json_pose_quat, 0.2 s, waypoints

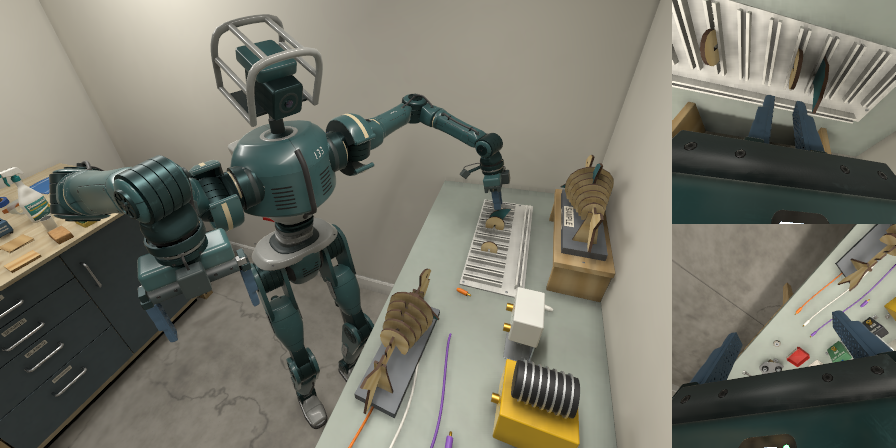R 473 -339 433, 0 0 -100, 12 99 0, 110. L 322 593 133, 23 13 -97, -49 87 0, 24. Base. Camera 879 -341 811, -71 40 -58, 55 82 -12
{"right": {"position": [0.473, -0.339, 0.433], "rotation": [0.001, 0.062, 0.998, 0.000], "gripper": 0.110}, "left": {"position": [0.322, 0.593, 0.133], "rotation": [0.127, -0.252, 0.959, 0.032], "gripper": 0.024}, "base": [0.000, 0.000, 0.000]}

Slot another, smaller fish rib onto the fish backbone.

{"right": {"position": [0.474, -0.339, 0.433]}, "left": {"position": [0.314, 0.604, 0.103], "rotation": [0.127, -0.252, 0.959, 0.035]}}
